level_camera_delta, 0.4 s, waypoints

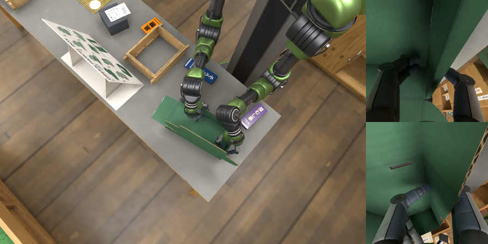R 149 1147 377, 46 89 3, 50 -29 81, 0, tips 0 1 141, 12 12 145, -12 16 147. L 248 1138 203, -17 93 -32, 86 -2 -52, 29, tips 0 24 146, 12 -22 146, -12 -23 147. Base. Camera 1167, 5 96 28, 100 -5 0

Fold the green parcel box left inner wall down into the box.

R500500500500500500500t500511495i500480489m500487495 L500445500499511496501t500500500i500500500m500500500 B501500500
